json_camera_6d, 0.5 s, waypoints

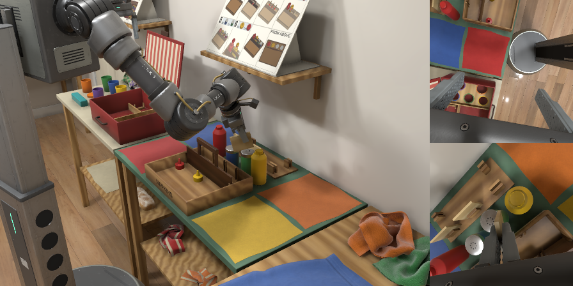R 106 -18 1560, 38 73 57, 9 59 -80, 5. L -346 -388 1611, 12 95 30, -84 26 -47, 110. Base. Camera 842, -3 -90 -44
{"right": {"position": [0.106, -0.018, 1.560], "rotation": [0.920, -0.358, -0.157, 0.092, 0.588, -0.804], "gripper": 0.005}, "left": {"position": [-0.346, -0.388, 1.611], "rotation": [0.524, 0.193, -0.830, -0.843, 0.258, -0.472], "gripper": 0.110}, "base": [0.000, 0.000, 0.000]}

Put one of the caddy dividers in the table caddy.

{"right": {"position": [0.063, 0.022, 1.546], "rotation": [0.822, -0.387, 0.417, 0.549, 0.347, -0.760], "gripper": 0.000}, "left": {"position": [-0.346, -0.388, 1.611], "rotation": [0.523, 0.194, -0.830, -0.843, 0.259, -0.471], "gripper": 0.110}, "base": [0.000, 0.000, 0.000]}
